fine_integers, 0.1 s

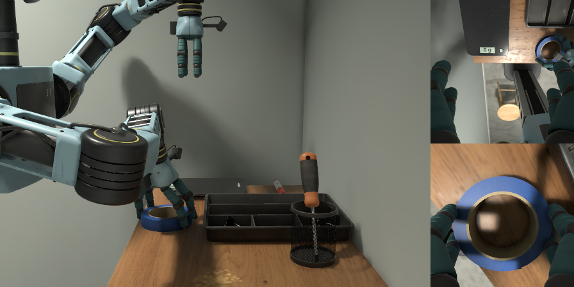R 366 49 922, 14 23 -96, 86 -50 1, 100, tips 19 -57 133, 19 58 132, -19 59 132, -19 -59 132. L 414 243 1229, 0 0 -100, 0 -100 0, 112, tips 19 66 131, 19 -66 131, -19 -66 131, -19 66 131. Camera 476 -940 1250, 0 99 -17, 100 0 -1
36598,4900,92227,-25870,-14906,-3647,9968,1904,-5740,13261,1857,5848,13228,-1857,5858,13203,-1857,-5901,13195,41402,24335,122937,-31414,-9,16,11170,1859,6610,13104,1857,-6607,13105,-1857,-6607,13105,-1857,6613,13102

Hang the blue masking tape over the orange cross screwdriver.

36588,4921,92147,-25875,-14914,-3635,8310,1900,-4189,13475,1857,3195,13544,-1857,3158,13503,-1857,-3162,13537,41413,24356,122924,-31405,-3,3,11170,1859,6610,13104,1857,-6607,13105,-1857,-6607,13105,-1857,6614,13102
